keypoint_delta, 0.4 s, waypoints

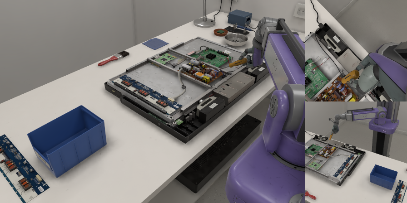R 407 617 1136, -55 60 58, 57 78 -26, 2, tips 15 32 121, 16 64 122, 7 32 70, -8 29 65, -17 31 57. Camera 1596, -1 59 80, 100 2 0

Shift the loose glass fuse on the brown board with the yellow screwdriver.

R499503501502503499497496501t506531485i506465485m500500500r500500498l501500501
